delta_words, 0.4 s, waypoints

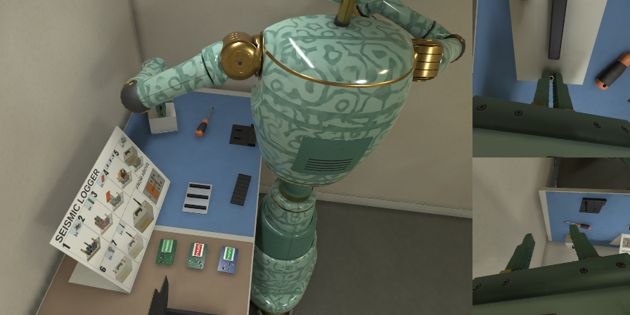R 383 648 1163, -47 85 22, 2 26 -96, 58. L -257 932 1043, 0 100 2, 100 -1 9, 8. Base. Camera 1040, 4 75 66, 100 -5 0

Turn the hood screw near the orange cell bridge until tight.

R down 1 away 1 L right 0 cw 10 open 15 B500500500
